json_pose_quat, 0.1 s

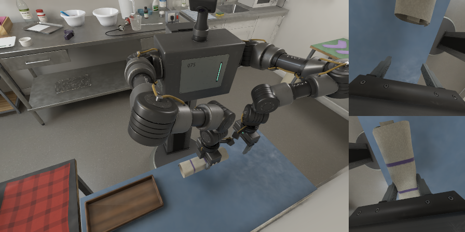R 406 -74 103, 0 1 -100, 99 11 0, 44. L 371 123 106, 0 0 -100, -99 -10 0, 80. Base. Camera 704 -333 772, -65 24 -73, 31 95 3
{"right": {"position": [0.406, -0.074, 0.103], "rotation": [0.001, -0.667, -0.745, -0.004], "gripper": 0.044}, "left": {"position": [0.371, 0.123, 0.106], "rotation": [0.000, -0.742, 0.671, 0.002], "gripper": 0.080}, "base": [0.000, 0.000, 0.000]}

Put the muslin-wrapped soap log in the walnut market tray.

{"right": {"position": [0.418, -0.133, 0.107], "rotation": [0.001, -0.667, -0.745, -0.003], "gripper": 0.035}, "left": {"position": [0.371, 0.122, 0.106]}}
